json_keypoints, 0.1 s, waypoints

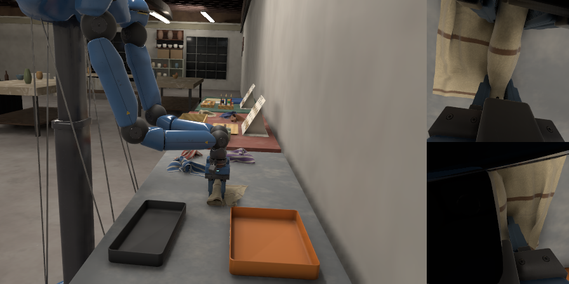R 480 -69 816, 0 0 -100, 100 0 0, 38. L 477 44 816, 0 0 -100, -100 1 0, 30. Base. Camera 523 -1439 1342, -4 97 -22, 100 5 4
{"right": {"points": [480.3, -68.7, 935.6, 450.7, -68.7, 815.7, 509.0, -68.7, 815.5]}, "left": {"points": [477.1, 43.4, 935.7, 452.6, 44.0, 815.6, 502.1, 43.6, 815.7]}, "base": [0.0, 0.0, 0.000]}

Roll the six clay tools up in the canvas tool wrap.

{"right": {"points": [480.5, -68.3, 938.3, 454.9, -67.7, 818.3, 506.0, -67.9, 818.3]}, "left": {"points": [476.0, 43.1, 936.5, 451.9, 43.5, 816.4, 501.2, 43.4, 816.7]}, "base": [-0.1, 0.4, 0.001]}
